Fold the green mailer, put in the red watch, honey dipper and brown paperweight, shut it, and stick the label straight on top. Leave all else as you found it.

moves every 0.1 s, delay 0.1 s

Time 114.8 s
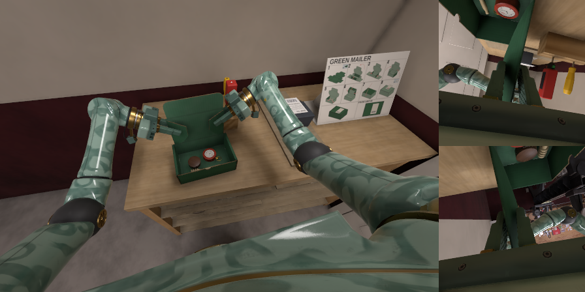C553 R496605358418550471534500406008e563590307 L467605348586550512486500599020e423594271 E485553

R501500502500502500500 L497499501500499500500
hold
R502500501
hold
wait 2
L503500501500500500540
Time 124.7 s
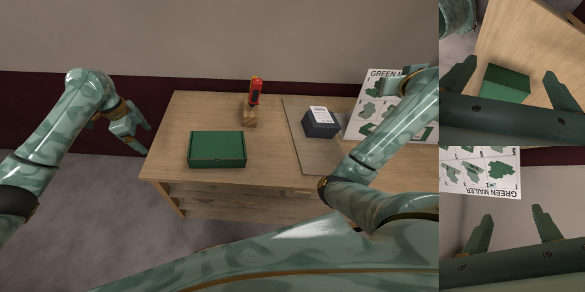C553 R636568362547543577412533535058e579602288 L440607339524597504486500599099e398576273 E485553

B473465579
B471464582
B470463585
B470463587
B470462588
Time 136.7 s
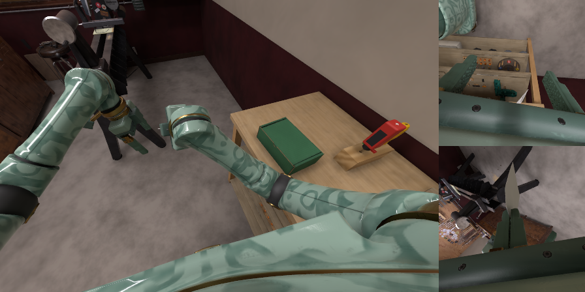C553 R462592341455563563511574434000e541603290 L440607339524597504486500599099e398576273 E485553

B507509473
B509511466
B511513458
B513515451
B515517444
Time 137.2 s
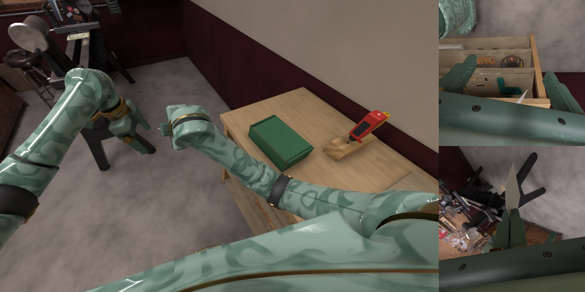C553 R462592341455563563511574434000e541603290 L440607339524597504486500599099e398576271 E485553

B517518438
B519520433
R500499500 B521522428
B522523424
B522523420
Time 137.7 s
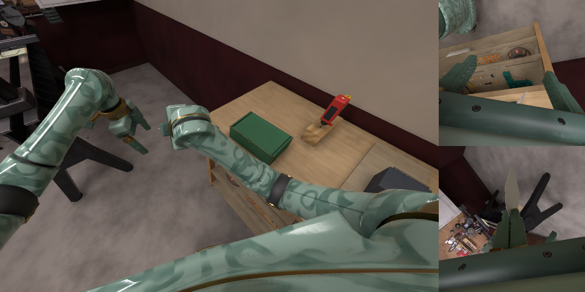C553 R462592341455563563511574434000e540603290 L440607339524597504486500599099e398576270 E485553

B523524417
B524525414
B525526413
B525526413
B525526412
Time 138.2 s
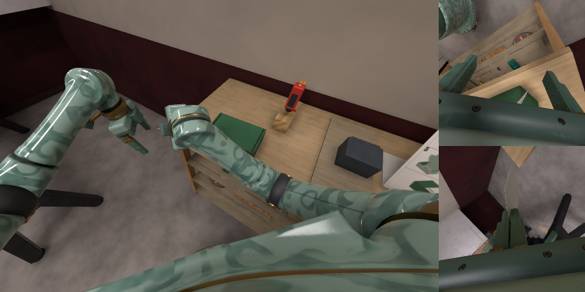C553 R462592341455563563511574434000e541603290 L440607339524597503486500599099e399576269 E485553

B524525413
B524525415
B523525417
B522524420
B521522424
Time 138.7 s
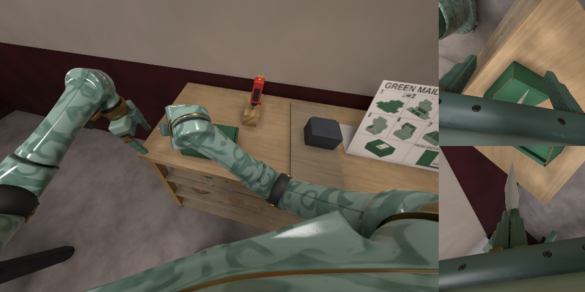C553 R462592341455563563511574434000e541603290 L440607339524597503486500599099e398576270 E485553

B520521428
B519520433
B517519439
B515517445
B513515452
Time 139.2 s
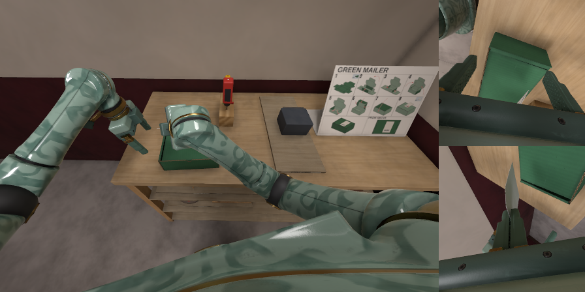C553 R462592341455563563511574433000e541603290 L440607339524597503486500599099e398576271 E485553

B511512459
B509510466
B507508473
B505506481
B503503490
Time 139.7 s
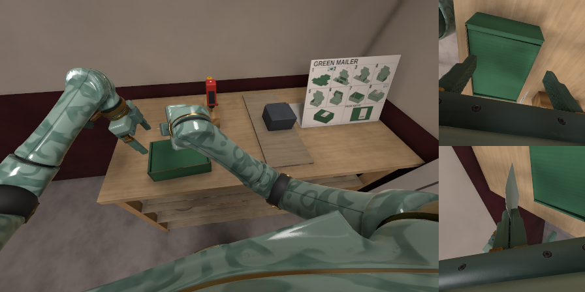C553 R462592341455563563511574433000e541603290 L440607339524597503486500599099e398576272 E485553

hold
hold
hold
R499508498
R499518496500499500500
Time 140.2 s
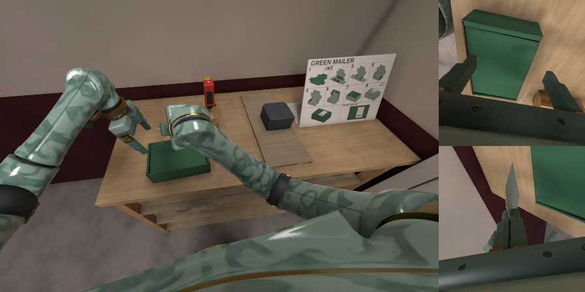C553 R462592341455563563511574434000e541603290 L440607339524597504486500599099e398576273 E485553

R500527494
R500531492501498500500
R501529488
R503523484
R503518483
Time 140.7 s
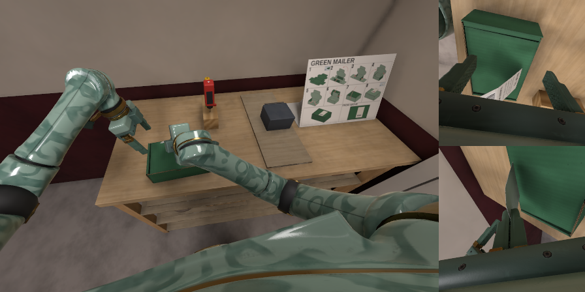C553 R462606337454563563512575435000e548606286 L440607339524597503486500599099e398576273 E485553

R503517485
R502514490
R502510494
R501505497
hold
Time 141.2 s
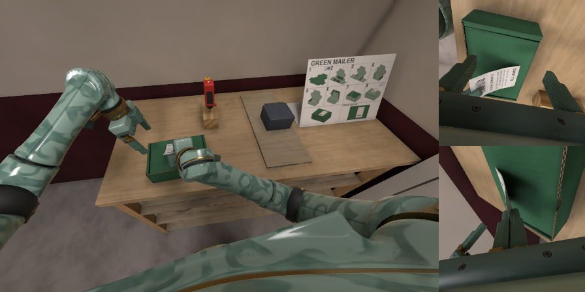C553 R463614331454563563512575435000e552609282 L440607339524597504486500599099e398576273 E485553

hold
hold
R500501502500502500500 L511508509496498507460
R500502504500503500500 L523517517493497513460
R502507503 L536523520493498514460
R502511500 L542525516494499512460
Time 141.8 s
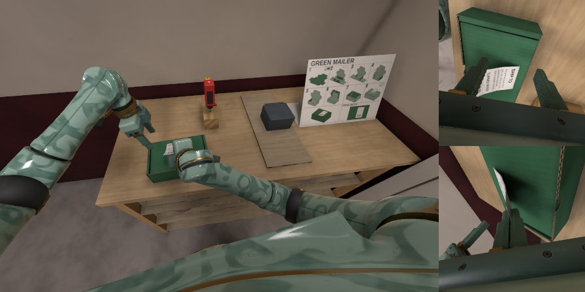C553 R463614332455563564511575434000e552609282 L444611342516599499484504599059e405574279 E485553

R501514497 L539526510496500509460
R500514496 L531525506498500507481
R500510497 L518522503
R500504499500501500500 L508517501
R500500500 L502509500
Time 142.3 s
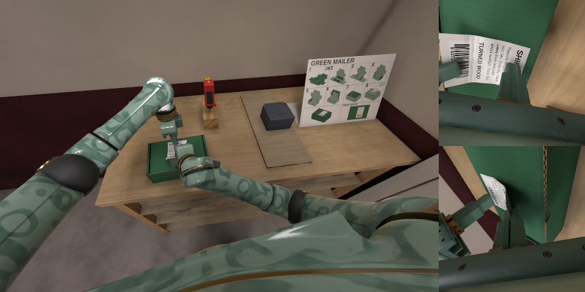C553 R463620331455563564510575434000e554610280 L461623347501600492482508598000e425573287 E485553

hold
hold
R500499500499500500513
hold
hold
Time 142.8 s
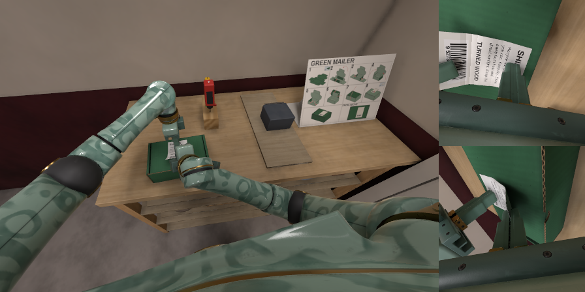C553 R463621332456563564510574434000e554610280 L461625347501600493482507598000e426574287 E485553

hold
R500499499
R501498494 L500503500500500500500
R503496489
R508494489
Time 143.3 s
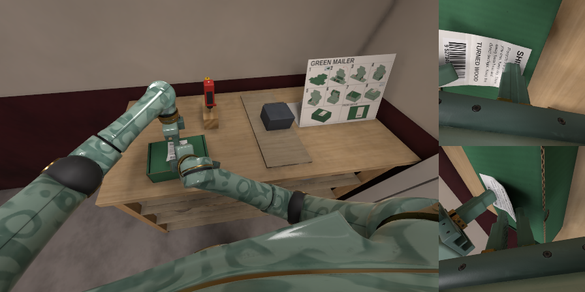C553 R464620330456563564510574434013e554610279 L461625347501600493482507598000e426574287 E485553

R514493493499500500500 L500501500
R525491503497500498500 L501496499
R537489513496500497519e524497508 L501490496
R544486518496500496500 L504492482501500500500
R546483519496500496531 L507499469502500500500
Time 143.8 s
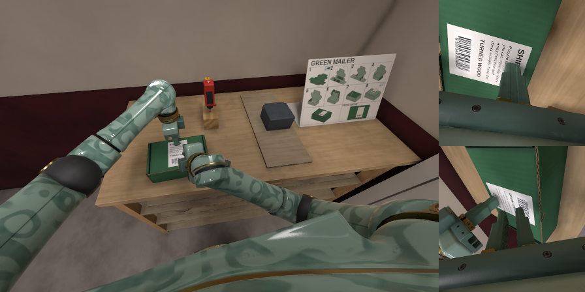C553 R474616329457566562512572431015e560611278 L462623347501600493482507598000e425574287 E485553

R541482517496500497500 L506508473502500500500
R535483514496500497503 L502511487
R524488511 L501508497500500500500
R513493507 L500503499
R504497502499500499500
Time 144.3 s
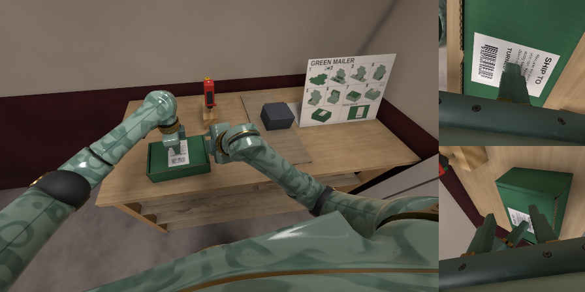C553 R493608337460572557515566427049e571607283 L463625338501600496482504598000e418579282 E485553

hold
L500496499
R500500500 L501491496500500501500e498499500
L504492482501500501500e491504493
L507500469502500500500
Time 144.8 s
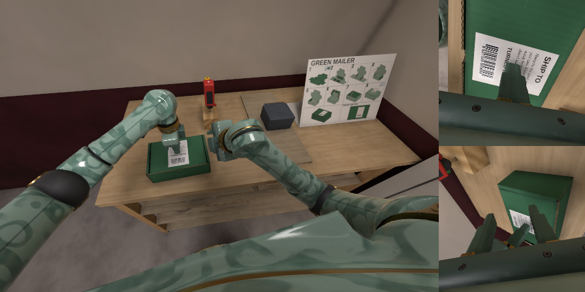C553 R494607337461573556516565426049e571607283 L463624337501600496482504598000e418579282 E485553

L505508474
L502511488
L501508498
hold
hold
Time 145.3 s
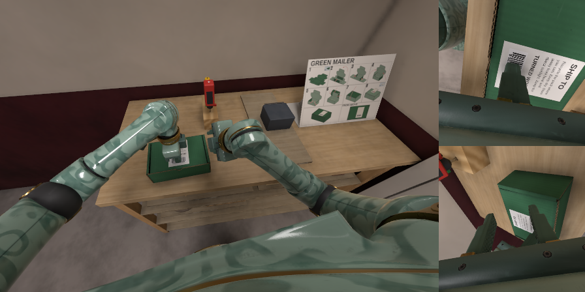C553 R494607337461573556516566426049e571607283 L465626328501600498482502598000e414583278 E485553

L501501499
L501492500
L499481500501500500540
L488471501502500497500
L475467503503500493540
L463469508503500489540e470493487
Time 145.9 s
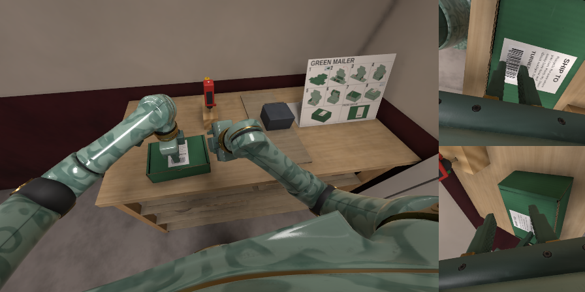C553 R494607337461573556516566426049e571607283 L463619328502600500482501598034e410579278 E485553

L457474511503500487540e472498483
L460482510502500488528e477500484
L467488507502500492500e483499487
L481495503501500496500
hold
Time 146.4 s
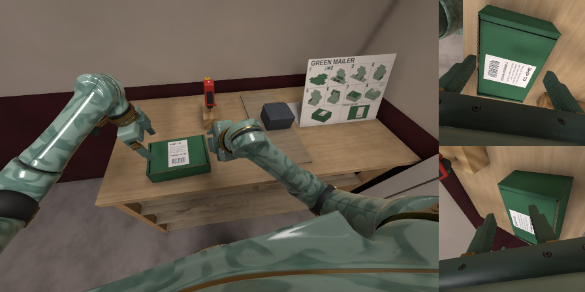C553 R494607337461573556516566426049e571607283 L444607333521598504482500598100e397577272 E485553

hold
hold
L500499500
hold
hold
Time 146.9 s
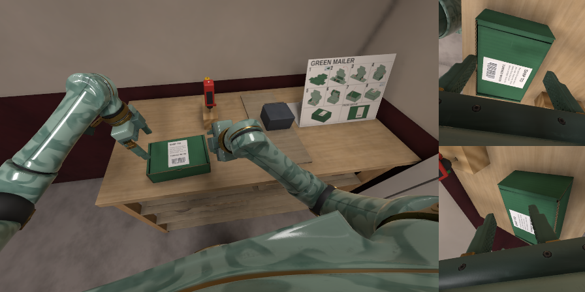C553 R494607337461573556516566426049e571607283 L442607334522597504482500598100e397577271 E485553

hold
hold
hold
hold
hold
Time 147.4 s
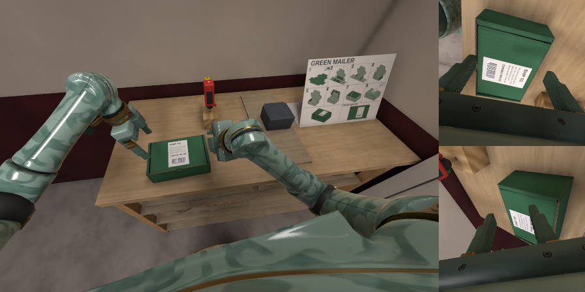C553 R494607337461573556516566426049e571607283 L442607334522597504482500598100e397577271 E485553

hold
hold
hold
hold
hold
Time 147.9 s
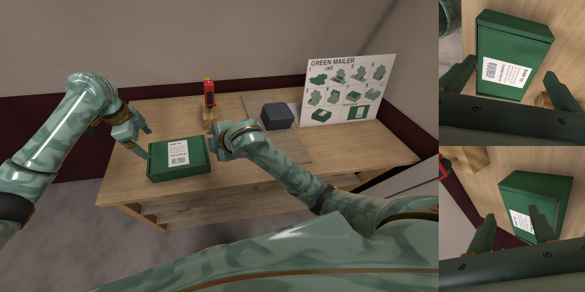C553 R494607337461573556516566426049e571607283 L442607334522597504482500598100e397577271 E485553

done
